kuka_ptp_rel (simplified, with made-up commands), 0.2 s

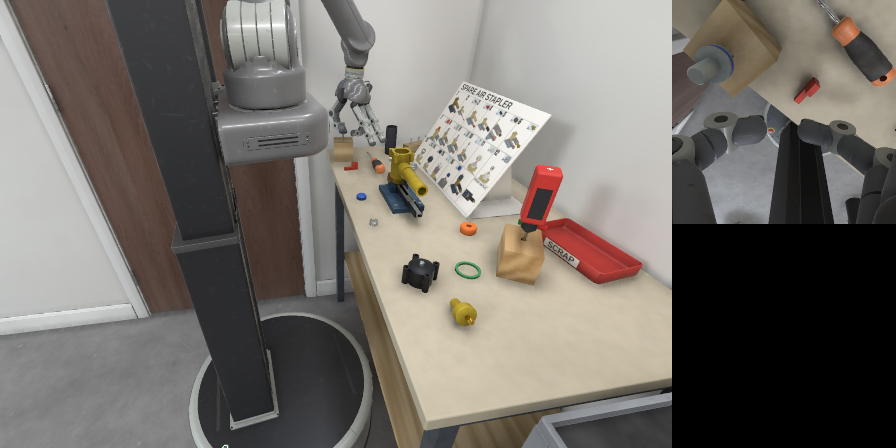R joints -80 42 -36 115 33 48 59, 344 376 938, -10 2 -100, 53 -85 -7, 26, tips 0 -27 158, 30 121 160, 0 22 159, -30 123 158. Torso joints 861. Base. Camera 2 -681 1295, 23 81 -54, 96 -28 -1

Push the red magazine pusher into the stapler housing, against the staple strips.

PTP_REL {A1 0.52, A2 0.33, A3 -1.21, A4 0.87, A5 1.85, A6 1.36, A7 4.22}
GRIP(22.1)
SET_thumb({thumb_x 0.0, thumb_y 1.1, thumb_z -0.1})
SET_middle({middle_x 0.0, middle_y -1.3, middle_z -0.2})
